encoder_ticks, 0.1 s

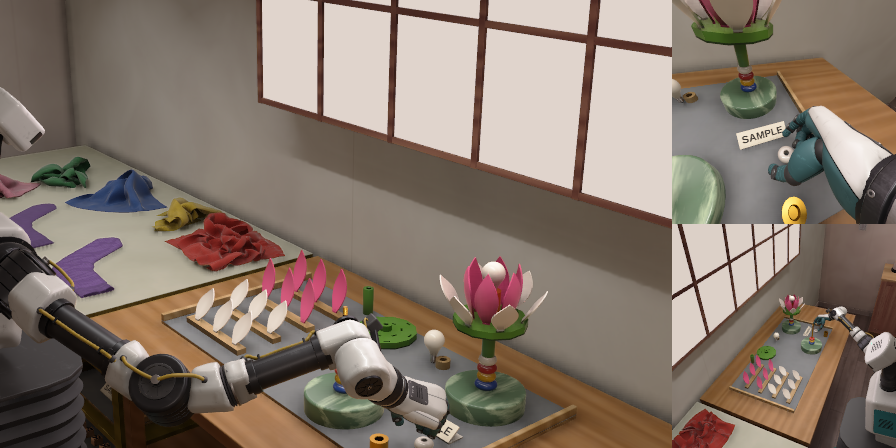R joints 47 63 60 71 -66 19, 556 -661 59, 32 43 -85, 80 -60 0, 32, tips 15 14 125, 15 80 126, 7 44 74, -10 41 65, -21 40 59. Torso joints 190. Base. Camera -442 -1709 915, 58 75 -33, 79 -61 1
2578,2762,2731,2853,1301,2261,32,15,14,125,15,80,126,7,44,74,-10,41,65,-21,40,59,190,0,0,2048

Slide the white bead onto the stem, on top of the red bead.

2569,2751,2720,2807,1340,2307,32,15,15,125,15,80,126,7,44,75,-10,41,66,-21,39,60,190,0,0,2048
